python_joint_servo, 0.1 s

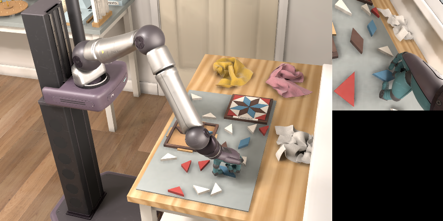R joints 18 66 -14 72 71 48 -114, 640 -167 8, 0 0 -100, 78 62 1, 22, tips 17 21 106, 17 72 108, 6 44 74, -10 40 66, -21 39 60. Torso joints 686. Base. Camera 891 -1338 1123, -30 76 -57, 94 32 -7
arm.servo_j([0.321, 1.146, -0.244, 1.256, 1.237, 0.836, -1.986])
arm.gripper.move(0.022)
arm.move_thumb(0.017, 0.021, 0.106)
arm.move_index(0.017, 0.072, 0.108)
arm.move_middle(0.006, 0.044, 0.074)
arm.move_ring(-0.010, 0.040, 0.066)
arm.move_little(-0.021, 0.039, 0.060)
torso.move(0.686)
base.move(0.000, 0.000, 0.000)

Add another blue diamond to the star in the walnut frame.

arm.gripper.move(0.017)
arm.move_thumb(0.018, 0.026, 0.106)
arm.move_index(0.018, 0.067, 0.108)
